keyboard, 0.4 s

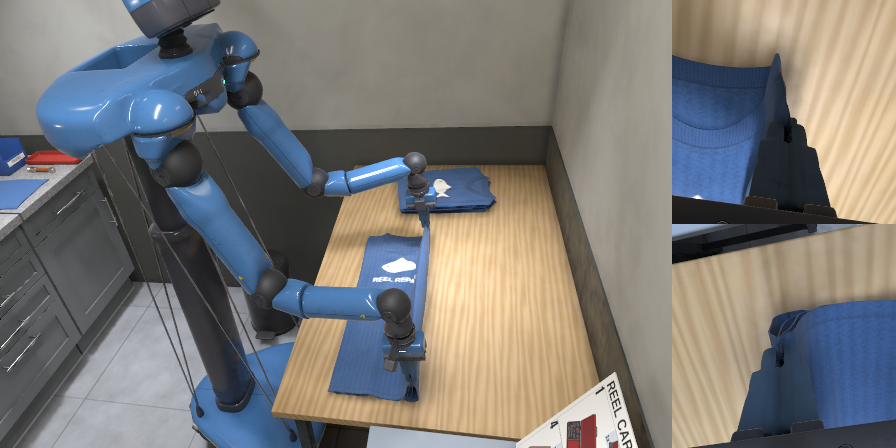R 68 1011 806, 14 99 -3, -97 14 19, 4. L 189 1010 1420, 14 99 -3, 97 -14 -19, 3. Base. Camera 1096, -6 57 82, 99 11 0

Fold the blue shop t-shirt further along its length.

R> d20 f21 s5 i1 j3 x4 L> d20 f20 s4 i1 j3 x3
